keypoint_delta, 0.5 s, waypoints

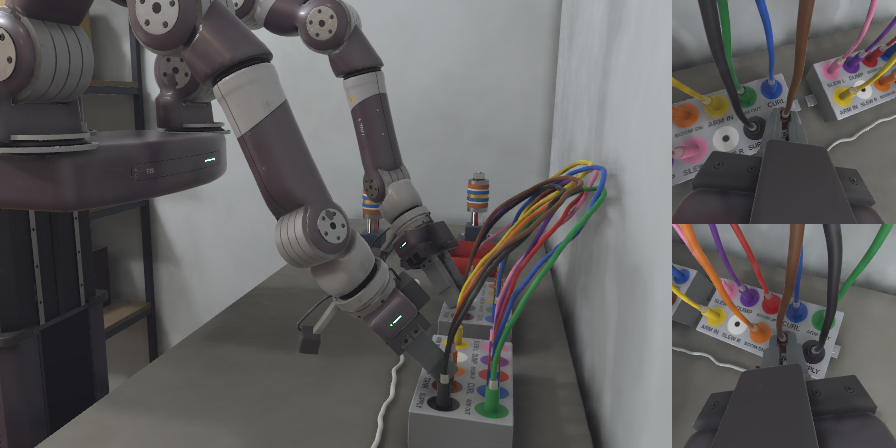R 122 302 658, 65 74 16, 24 0 -97, 12. L 192 300 905, 48 75 -46, -70 0 -71, 12. Base. Camera 1257, 0 20 98, 100 0 0

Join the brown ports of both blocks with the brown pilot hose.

R499516503495506487490506510 L498515499504506512487506495 B500500500
